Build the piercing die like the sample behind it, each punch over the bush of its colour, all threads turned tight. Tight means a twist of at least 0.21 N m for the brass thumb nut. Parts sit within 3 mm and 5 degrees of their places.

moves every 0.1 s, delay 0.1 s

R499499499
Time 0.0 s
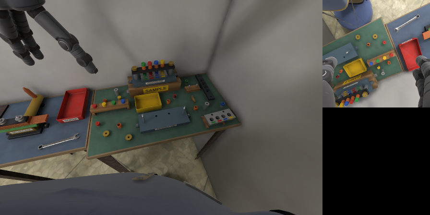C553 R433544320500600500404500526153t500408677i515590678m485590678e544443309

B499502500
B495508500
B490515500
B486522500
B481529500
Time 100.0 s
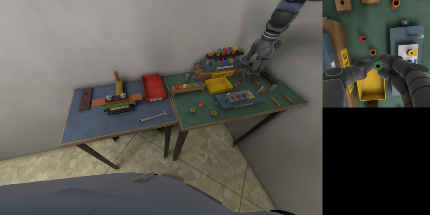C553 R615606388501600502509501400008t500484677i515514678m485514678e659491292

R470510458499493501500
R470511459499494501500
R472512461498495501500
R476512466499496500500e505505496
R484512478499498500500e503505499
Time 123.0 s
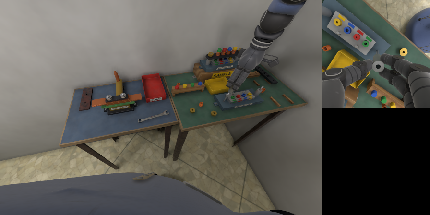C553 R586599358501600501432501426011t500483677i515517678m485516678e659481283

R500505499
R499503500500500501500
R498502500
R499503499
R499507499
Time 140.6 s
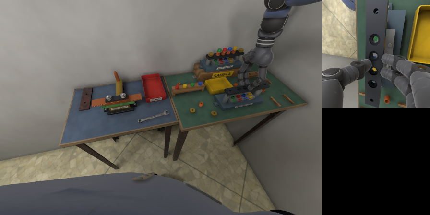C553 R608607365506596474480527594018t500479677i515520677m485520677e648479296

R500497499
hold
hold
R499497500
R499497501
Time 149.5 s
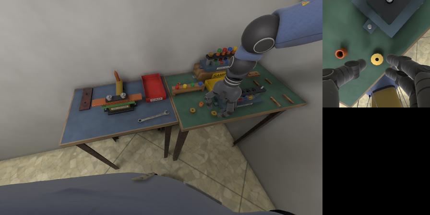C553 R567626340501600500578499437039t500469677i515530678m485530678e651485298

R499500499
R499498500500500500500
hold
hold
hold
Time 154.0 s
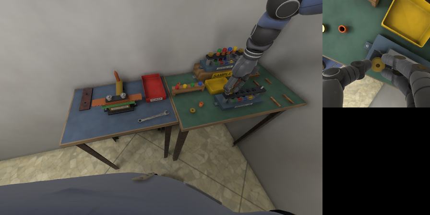C553 R584608357502600500580498560018t500480676i515519678m485521677e655480287

R499504499
R499504499
R499502499
hold
hold
R499501500500506501500t500510496i500491497m500492498
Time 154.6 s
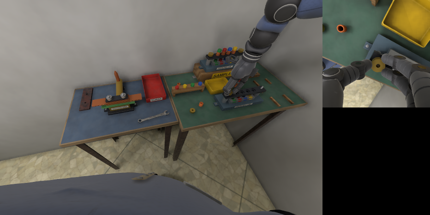C553 R584610357502600500580498560018t500480676i515519678m485521677e656481288

R499501500500513501500t500512495i500490497m500490497
R499500500500522500500e503505500
R499500500500531500500
R499500500500539500500e505508501
R500501500500545500500
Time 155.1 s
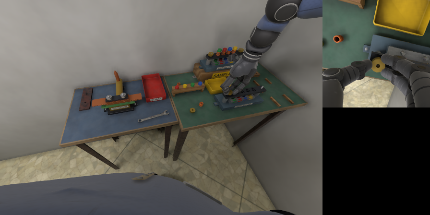C553 R584610358501600500595499531017t500481676i515519677m485521677e657483288

R499501500501547500500e505509501
R499500499501547500500
R500500499500547500500
R500501499500548500500e504509502
R499501499500548500500
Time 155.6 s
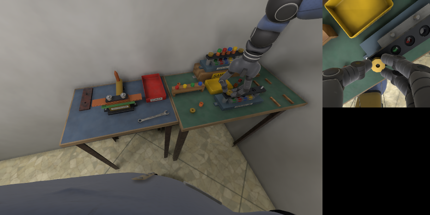C553 R585610358501600500585500447017t500480676i515518677m485520677e659487288

R499500498500548500500e503508501
R499500498500547500500
R498501498500547499500
R498501498500548500500e504509502
R498500498500548500500
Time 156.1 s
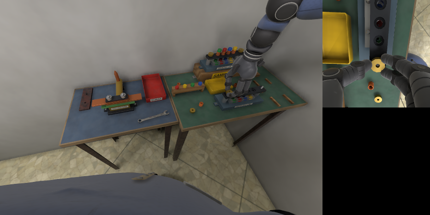C553 R585610358501600500511500401017t500480676i515518677m485520677e661490289

R498500498500547500500e504509500
R498501498501547500500
R498500498501547500500e504508500
R498500498500548500500
R497501498500548500500
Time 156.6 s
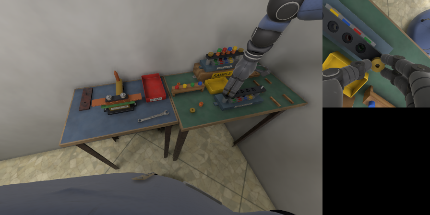C553 R586610358501600501428501430017t500480676i515518677m485519677e662493288

R497501498500547500500e503508501
R497500499500547500500
R497500499501547500500m500493498e502508501
R497501499501548500500
R497501499500548500500e503508501
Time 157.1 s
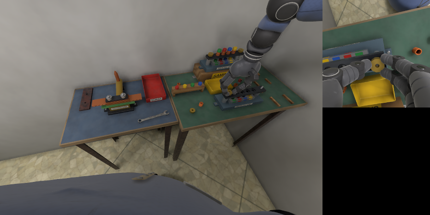C553 R586610358501600500401501513017t500479676i515517677m485519677e664496289

R497501499500547500500
R497501499501547500500e503507500
R497500499501547500500
R497501499500547500500
R497501500500547500500e502507502
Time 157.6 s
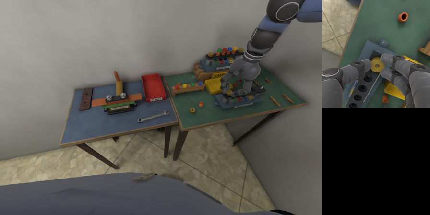C553 R585610357501600501450500586017t500479676i515517677m485519677e665499289

R497501500500547500500e499498500
R497501500501541500500e496490498
R498500500501524500500
R498500500500508500500
hold
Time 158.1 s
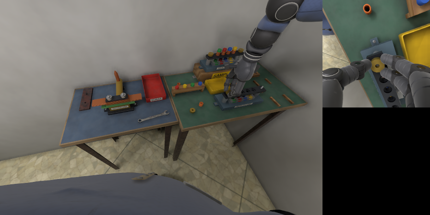C553 R585610357501600500520499598017t500480676i515517677m485519677e664497289

hold
Rt500510497i500495499m500495499e499496499
R498501499500499500500t500503499i500498499m500498499e497491498
R498501499500498500500t500499500i500501500m500501500e497491498
R499500500500494500500t500497500i500502500m500502500e497492498
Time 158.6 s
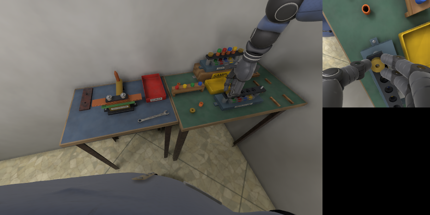C553 R585610357501600500522500598017t500479676i515518677m485520677e663494289

R499500500500478500500t500496500i500503500m500503500
R499500499500461500500i500503500m500503500e499496498
R500499499500455500500
R499497499500454500500e499495498
R499498500500454500500m500499500
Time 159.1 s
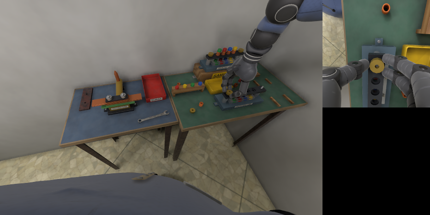C553 R585611357501600500471500596025t500475676i515522677m485523677e661490288

R499499500500454500500i500502500m500500501e498496499
R499499500499456500500t500499500m500501500
R499498500499455500500i500502500m500501500e502504500
R499498500500455500500m500501500
R500499500500454500500
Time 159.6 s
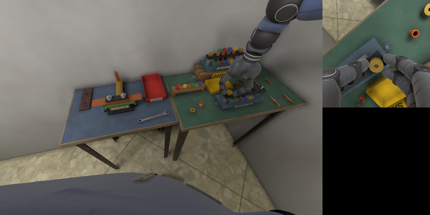C553 R585611357501600500408501539028t500474676i515524677m485524678e660488288

R499498500500454500500e497495500
R498498500500454500500
R498498500500453500500e497495500
R499499500500454500500
R499499500500454500500e497495500
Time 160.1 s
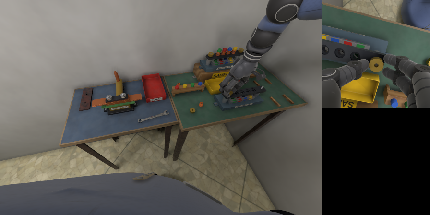C553 R585611358501600500412500453028t500474676i515524677m485524678e659486288

R499499499500454500500
R498498499500454500500e497495499
R498498499500454500500
R498499500500454500500e496495500
R498499500500454500500
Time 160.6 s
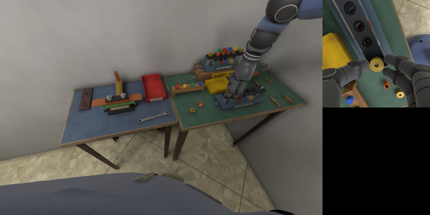C553 R585611358501600500481500402028t500474676i515524677m485524678e657482287

R498498500500454500500
R499498499500454500500e496494499
R499499498500454500500
R498498498500453500500
R498498499500453500500e496494500
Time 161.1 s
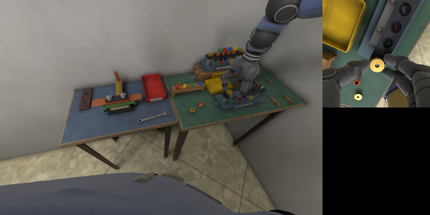C553 R585611358501600500564500423028t500474676i515524677m485524678e654478287

R498498499500454500500
R498498499500454500500e496494499
R499499499500454500500
R500499499500454500500e496494498
R499498499500454500500
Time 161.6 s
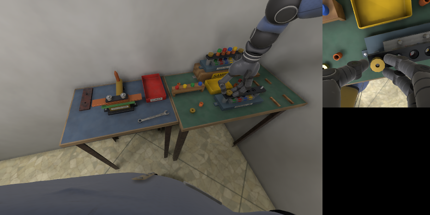C553 R585611358501600500600499503028t500474676i515524677m485524678e651474287

R499498498499455500500
R499499499499468500500
R499499500500487500500
hold
R499498499
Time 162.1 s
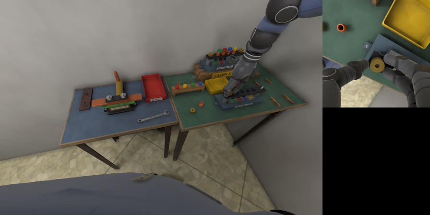C553 R585611357501600500578500562028t500474676i515524677m485524678e649471286

Rt500501500m500499500
Rt500504500i500496500m500496500
Re505507501
R498499499501501499500t500504500m500496500e508512502
Rt500504500i500496500m500496500e509513501
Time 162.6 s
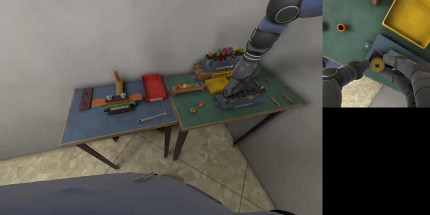C553 R585610357501600500578500562023t500477676i515522677m485522678e650472286

R499499499500501500500t500499500m500501500e509513501
R499499499500502500500t500501500i500501500m500499500e509513502
R498499499500505500500t500506498i500497499m500495498e511517503
R498499499500509500500t500510496i500495498m500492497e510516502
R499499500500522500500t500509497i500494498
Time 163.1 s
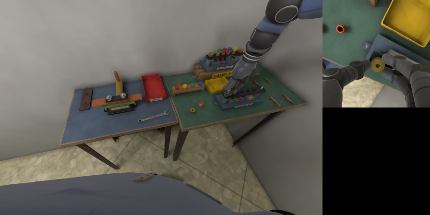C553 R585611357501600501581499558020t500479676i515520678m485521678e655479287

R499499500500538500500i500494498m500492498
R499499500500546500500i500493498e504508501
R499499500500547500500t500510497i500492498m500491498
R499499500501547499500t500511496i500492497m500491497
R499499499501548499500t500512495i500491497m500490497e505508501
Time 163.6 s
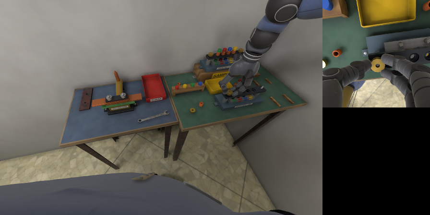C553 R585610358501600500600499494017t500480676i515519677m485520678e657483288

R499499499500547500500m500491497
R499499499500547500500e505508500
R499499499501547500500
R499499498501547500500e505508500
R499499498500548500500
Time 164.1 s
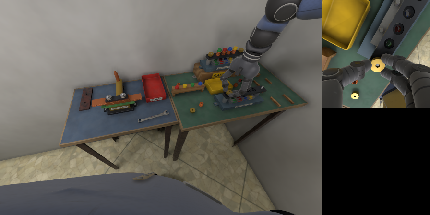C553 R585610358501600501556500417017t500480676i515519677m485519678e659487288

R499499498500547500500e503506501
R498499498500545500500e500499499
R498499498501544500500
R498499498501545500500e503506499
R498499498500547500500
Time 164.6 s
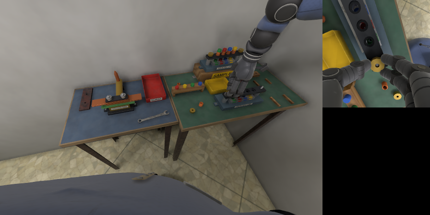C553 R585611358501600501471501404017t500479676i515518677m485518677e660488288

R498499498500547500500e504507501
R498499498500547500500
R498499498500547500500e505508500
R498499498501547500500
R497499498501547500500e504508500
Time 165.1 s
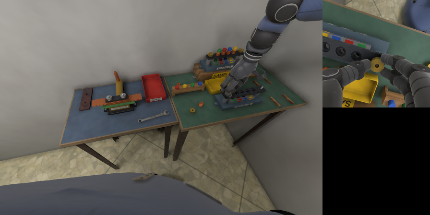C553 R586611358501600500407501464017t500479676i515518677m485518677e661491288

R497499498500548500500
R497499498500548500500e503507501
R497499498500547500500i500494498
R497499498501546500500e503507500
R497499499501545500500
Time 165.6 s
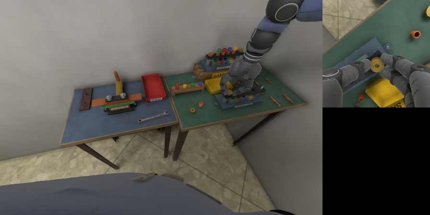C553 R585611357501600500415501552017t500479676i515517677m485518677e663495289

R497499499500545500500e503507501
R497499499500545500500
R497499499501545500500e503507500
R497499499501546500500
R497499499500538500500e503505500
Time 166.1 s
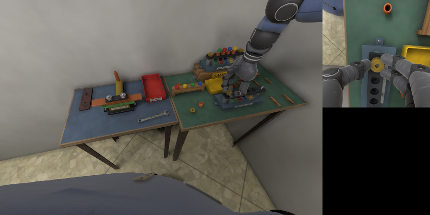C553 R585611357501600501485500599017t500479676i515518677m485518677e664497289

R497499499500520500500
hold
hold
R498499500t500510497m500492498e501498498
R498499500500498500500t500504499i500497499m500497499e499494498
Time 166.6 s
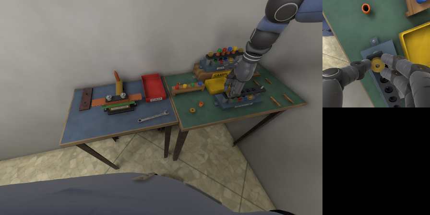C553 R585611357501600500521499598017t500480676i515518677m485519678e664498290

R498499500500497500500t500499500i500501500m500501500e498492498
R498499499500494500500t500498500i500502500m500502500e497491497
R498499499500478500500t500497500i500503500m500503500
R499499499499461500500i500503500m500503500e500496498
R500499500499454500500
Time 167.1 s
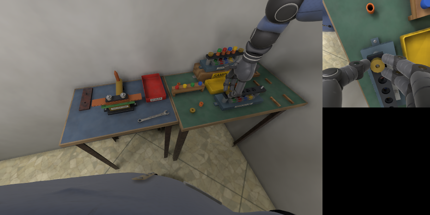C553 R585610357501600501505499600022t500477676i515521677m485522678e662493289

R499499500500453500500e500496498
R500499500500453500500
R500498500500454500500e499496498
R500498500499454500500
R499498500499454500500e498496499
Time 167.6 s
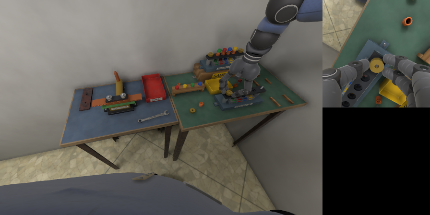C553 R585611357501600501425500567026t500475676i515523677m485524678e661490288

R499499500500454500500
R498498500500454500500t500501499
R499498500500455500500
R499498500500455500500
R498499500500455499500
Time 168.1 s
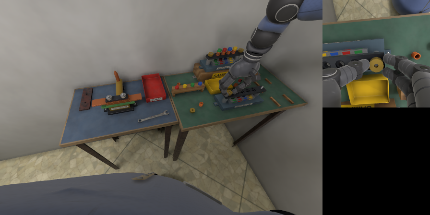C553 R585611358501600500401501484026t500475676i515523677m485524678e660488288

R498499500500454499500
R498498500499453500500e497495500
R498498500499454500500t500501500
R498499500500454500500e497495499
R498499499500454500500
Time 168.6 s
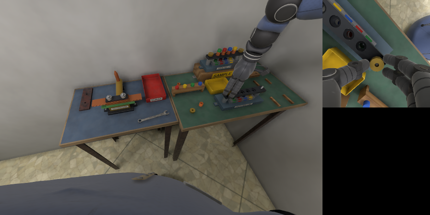C553 R585610358501600500450500414026t500475676i515523677m485524678e658486288

R498498499500454500500
R498498499500454500500e497494499
R498499499500454500500
R498498499500454500500
R499498499500453500500e497494498
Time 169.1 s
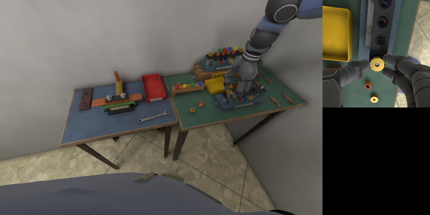C553 R585611358501600500536500407025t500476676i515523677m485524678e656482288

R499498499500454500500
R498498499500454499500t500499500m500501500
R498499499500454500500i500501500e496495500
R499499499499454500500
R499498499499454500500
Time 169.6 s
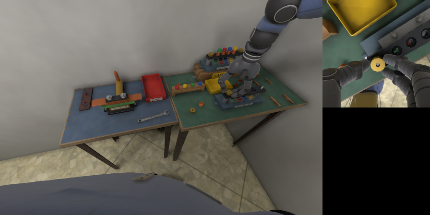C553 R584611358501600501595499470026t500475676i515524678m485524678e654478287

R499498498500453500500t500499501e497494498
R499498498500453500500
R499498498500455500500i500501501
R499499499500468500500t500499500e498497499
R499499500500487500500i500501500
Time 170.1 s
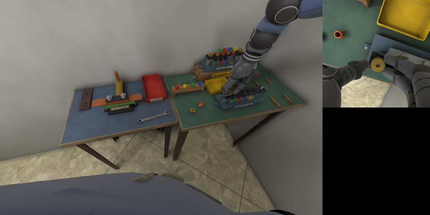C553 R585611357501600500584499555028t500474677i515524678m485524678e652474287

hold
hold
Rt500501500i500499500m500498500e504507501
Rt500505500i500496500m500495500e507511501
hold
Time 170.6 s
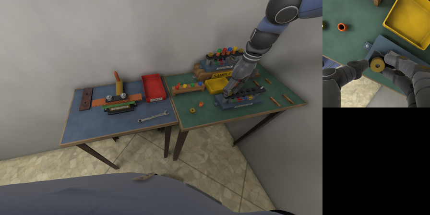C553 R585611357501600500577499564029t500474676i515525678m485524678e651474287

R499498499500501500500t500505500i500496500m500495500
R499498499500502499500t500505500i500496500m500501500
R499499499500503499500t500499500i500496500m500501500
R498499499500506500500t500501499i500501500m500498499
R499499500500512500500t500506498i500497499m500493499
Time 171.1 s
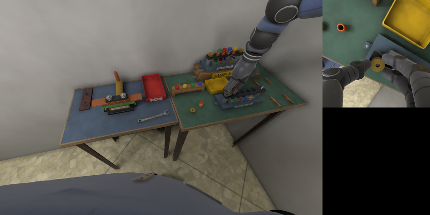C553 R585610357501600500579499562021t500478677i515520678m485522679e652475287

R499499500500527500500t500511496i500493497m500490497
R498499500500541500500
R499499500501546500500t500511496i500493497e506509501
R499498500501547500500t500512496i500492498m500491497
R499498499500548500500t500513495i500491497m500490496e505509501
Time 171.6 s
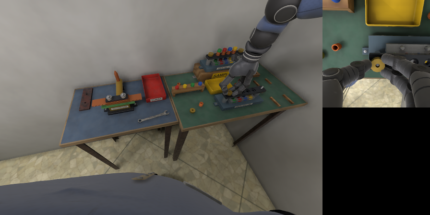C553 R585611357501600500600499509018t500479676i515519677m485519678e654478287

R499499499500548500500t500513495
R499499499501548499500e505509501
R499498499501548499500m500490497
R499499499500548500500e505508501
R499499498500548500500
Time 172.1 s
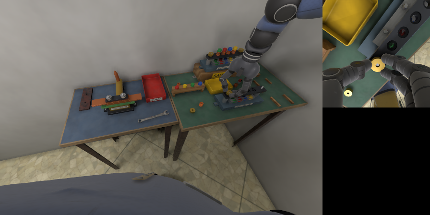C553 R585610358501600501567499426017t500480676i515519677m485519678e657482288

R499499498500547500500
R498499498501547500500e505509500
R498499498501547500500
R498499498500547500500e504508501
R498499498500548500500
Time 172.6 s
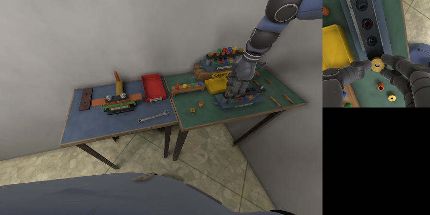C553 R585611358501600501482501402017t500479676i515519677m485518678e659486288

R498499498500548500500e504508501
R498499498500547500500
R497499498500547500500
R497499498500547500500e504508500
R497499498500546500500
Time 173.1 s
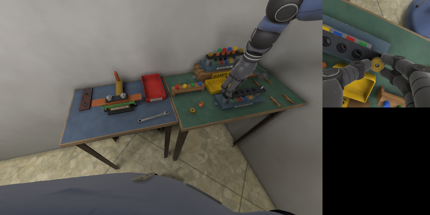C553 R586611358501600500411501455017t500479676i515518677m485518678e661491288

R497499498500546499500e504507501
R497499498501546500500i500494498m500492497
R497499498501546500500e504507500
R497499498500545500500
R497499499500545500500e503507501
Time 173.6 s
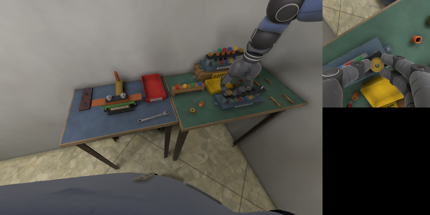C553 R585611357501600501409501541017t500479676i515518677m485518678e662493288

R497499499500546500500
R497499499501546500500e503507500
R497499499501545500500
R496499499501545500500e503508501
R497499499500545500500e502506501
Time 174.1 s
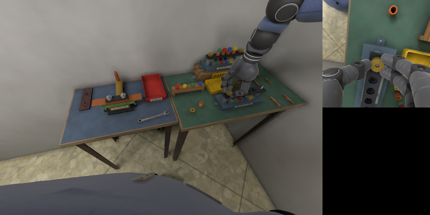C553 R585611357501600500474500596017t500479676i515518677m485519678e664496289

R497499499500533500500
R497499500500515500500
hold
hold
Rt500510497i500495499m500493498e499497499
